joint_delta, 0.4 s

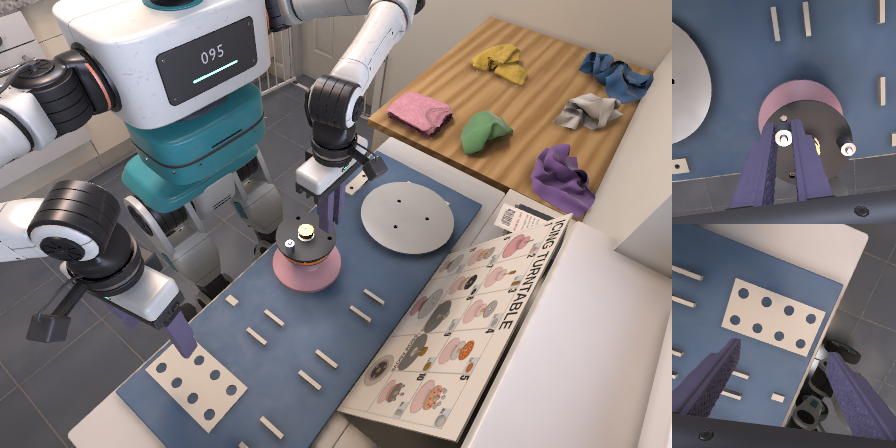R joints 92 70 -76 111 -84 104 -64, 404 -349 186, 0 0 -100, -96 -26 0, 90. L joints 110 8 -103 86 -69 82 -103, 443 -14 169, 0 0 -100, 6 -100 0, 16. Torso joints 337. Base. Camera 735 -376 746, -38 49 -78, 76 65 4

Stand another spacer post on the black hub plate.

R500500500499500500500500 L489502493505489489503492
